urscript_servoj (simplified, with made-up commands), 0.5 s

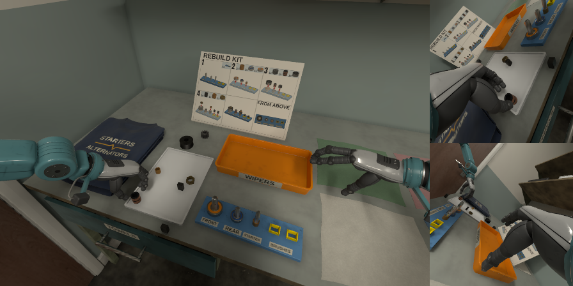R joints 109 34 -143 72 -143 -51 -127, 574 -132 139, 12 56 -82, 18 80 57, 96, tips 15 -12 123, 21 106 124, 4 106 125. L joints 0 94 -22 122 66 -26 17, 404 367 56, 0 0 -100, -90 44 0, 36, tips 15 -22 124, 21 -72 126, 4 -72 125. Torso joints 281. Base. Head 20 41. Camera 157 29 544, 71 26 -66, 34 -94 0
right: servoj([1.9055, 0.5927, -2.4899, 1.2619, -2.4956, -0.8939, -2.2084])
right: rq_move(0)
right: set_thumb([0.015, -0.012, 0.123])
right: set_index([0.021, 0.106, 0.124])
right: set_middle([0.004, 0.106, 0.125])
left: servoj([-0.0027, 1.6429, -0.3781, 2.1236, 1.1470, -0.4526, 0.2895])
left: rq_move(161)
left: set_thumb([0.015, -0.022, 0.124])
left: set_index([0.021, -0.072, 0.126])
left: set_middle([0.004, -0.072, 0.125])
set_torso([0.281])
set_base([0.000, 0.000, 0.0000])
set_head([0.3522, 0.7196])

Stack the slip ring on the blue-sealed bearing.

left: servoj([-0.0141, 1.5267, -0.3803, 2.0701, 1.0951, -0.4886, 0.2320])
left: rq_move(160)
